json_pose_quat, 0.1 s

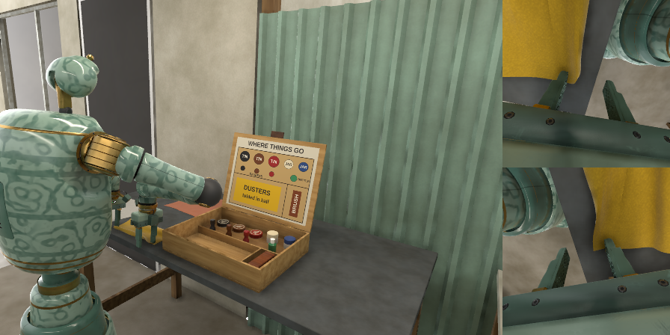R 270 -111 19, -10 0 -100, 100 1 -10, 53. L 263 125 20, -10 0 -100, -99 -2 10, 53. Base. Camera -423 -1101 599, 78 58 -23, 60 -80 4
{"right": {"position": [0.270, -0.111, 0.019], "rotation": [0.033, -0.701, -0.711, 0.034], "gripper": 0.053}, "left": {"position": [0.263, 0.125, 0.020], "rotation": [0.033, 0.713, -0.700, -0.037], "gripper": 0.053}, "base": [0.000, 0.000, 0.000]}

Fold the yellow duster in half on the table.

{"right": {"position": [0.270, -0.111, 0.021], "rotation": [0.034, -0.701, -0.711, 0.035]}, "left": {"position": [0.263, 0.125, 0.021], "rotation": [0.033, 0.712, -0.700, -0.038]}}
